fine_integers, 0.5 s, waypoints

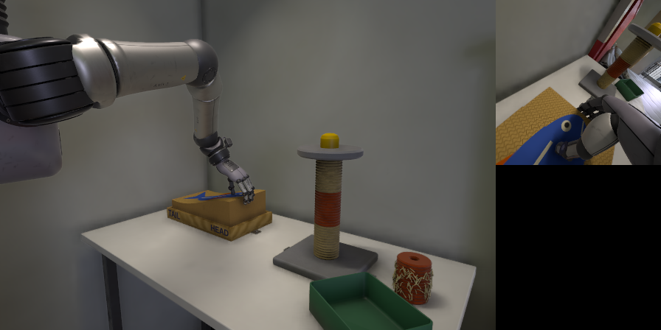R 587 -63 845, 29 11 -95, -3 -99 -12, 56, tips 13 6 105, 17 75 105, 3 75 106, -11 75 102. Base. Camera -92 -625 1090, 77 61 -17, 62 -79 -1
58653,-6346,84468,-29910,728,-4416,5600,1339,641,10464,1743,7502,10535,343,7500,10555,-1067,7478,10244,0,0,0

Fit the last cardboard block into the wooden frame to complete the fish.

58612,-6372,84504,-29735,762,-4406,7836,1235,-778,10365,1743,8806,10434,343,9012,10455,-1068,8500,10245,-4,-23,-1
